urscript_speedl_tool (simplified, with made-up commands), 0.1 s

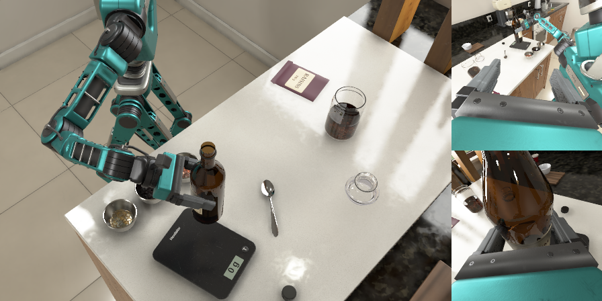R -26 897 536, 93 36 -5, -7 4 -100, 79. L -31 695 1287, -12 28 -95, -95 24 19, 94. Camera 1109, 1 81 58, 100 -1 0

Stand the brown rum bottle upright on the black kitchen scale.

right: speedl(in_tool([-0.082, 0.144, -0.021, -0.17, 0.02, -0.02]), a=5)
right: rq_move(90)
left: speedl(in_tool([0.000, 0.000, 0.000, 0.00, 0.00, 0.00]), a=5)
left: rq_move(0)
